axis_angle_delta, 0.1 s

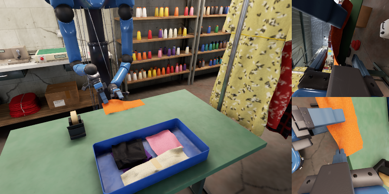R 505 -97 20, 50 21 -84, 86 -12 49, 2. L 524 1 -5, 100 0 -4, -4 0 -100, 80. Base. Camera 1419 -230 548, -79 36 -49, 42 91 -1

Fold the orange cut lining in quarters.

right position: 0.0 0.0 0.0; gripper: 0.3
left position: 0.0 0.0 0.0; rotation: 0.01 0.61 -0.80 0.1
